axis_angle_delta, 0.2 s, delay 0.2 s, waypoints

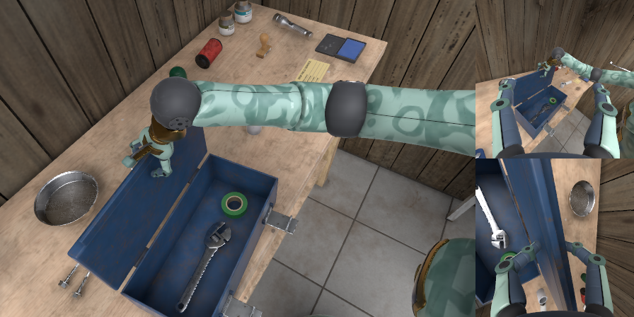R 527 1 267, 44 20 -87, 90 -4 44, 18, tips 0 -19 95, 0 10 93. L 245 233 471, 67 -74 -7, -72 -67 18, 83, tips 0 50 96, 0 -49 97. Camera 212 175 713, 34 -48 -81, -84 -53 -4

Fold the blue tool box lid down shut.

right position: -6.7 -0.7 1.0; rotation: -0.63 -0.75 0.21 4.0; gripper: 5.6; thumb: 0.0 -1.2 0.1; index: 0.0 2.3 0.3
left position: 0.0 0.0 0.0; rotation: 0.55 -0.81 0.18 0.1
